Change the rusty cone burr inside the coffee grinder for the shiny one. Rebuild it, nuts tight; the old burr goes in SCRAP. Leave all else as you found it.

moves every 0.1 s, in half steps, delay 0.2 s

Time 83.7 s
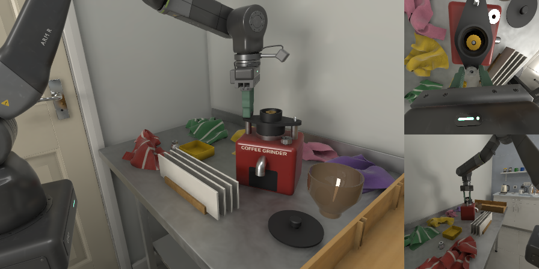C520 R528551415500600500455500411033e450450389

R499498499501618499500
R499498499501616499500
R499498499500616500500
R499500499500610500483
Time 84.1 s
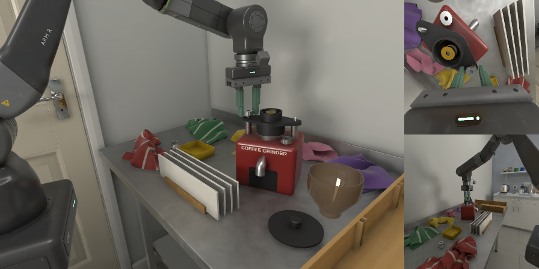C520 R528551415500600500402500479033e450450389

R499500499500574500500
R497498500500534500500
R497498500500512500500
R497498500
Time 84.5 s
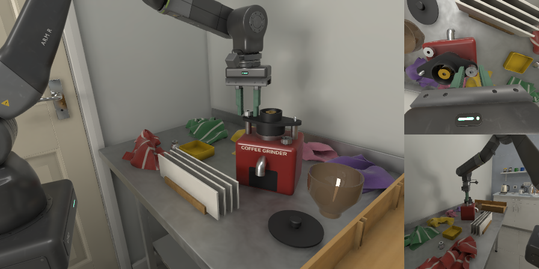C520 R528552415500600500414500552033e450450389

hold
hold
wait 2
R497498500500450500500
R497498500500400500500
